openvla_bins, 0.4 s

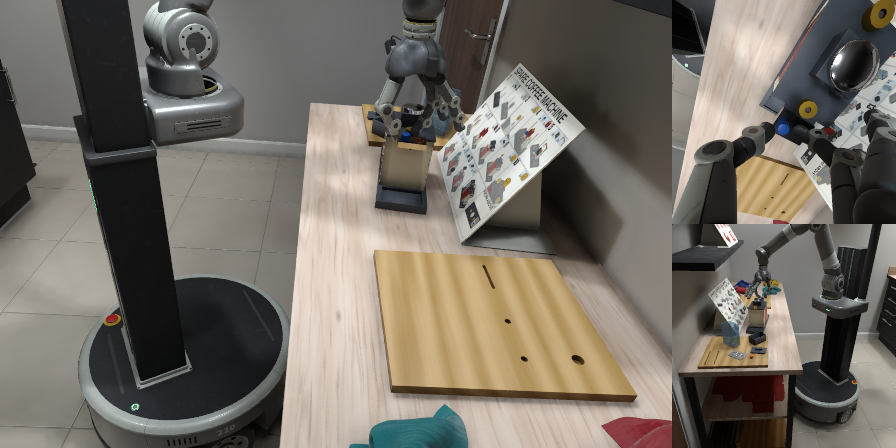R 146 -198 947, -3 82 57, 92 -20 34, 22, tips 0 -24 175, 30 109 169, 0 21 177, -30 107 169. Base. Camera 1329, 8 -83 -55

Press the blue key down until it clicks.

129 121 123 129 129 127 41 128 127 129 128 134 123 128 128 128 128 136 122 128 128 128
